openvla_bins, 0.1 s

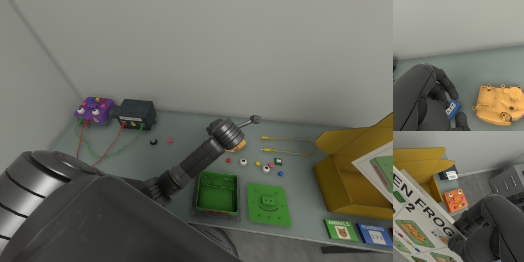R 514 51 76, -19 69 70, 85 -24 47, 0, tips 16 40 124, 22 53 125, 5 51 124, -12 49 122, -27 51 108. L 115 26 674, 25 52 82, 35 74 -57, 11, tips 18 -29 106, 18 -65 108, 7 -44 74, -10 -40 66, -21 -39 60. Base. Head 30 52. Camera 664, 0 -62 -79

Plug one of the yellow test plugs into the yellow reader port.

128 128 128 128 128 128 0 128 128 128 128 128 128 128 128 128 128 128 128 128 128 128 149 131 133 128 136 137 28 128 128 128 128 128 128 128 128 128 128 128 128 128 128 128 128 128 128 128 128
